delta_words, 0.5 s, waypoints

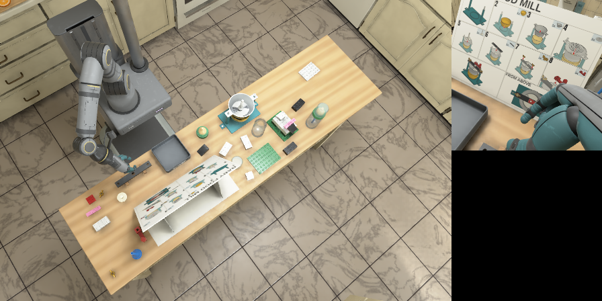R -283 1331 389, 30 87 38, 58 15 -80, 14, tips 13 20 105, 13 58 105, 6 36 62. Base. Camera 1500, 6 95 32, 100 -7 0

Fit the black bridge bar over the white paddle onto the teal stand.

R left 31 up 5 near 13 tipnear 10 ccw 1 tipright 2 open 1t500500500i500500500m500500500 B500500500
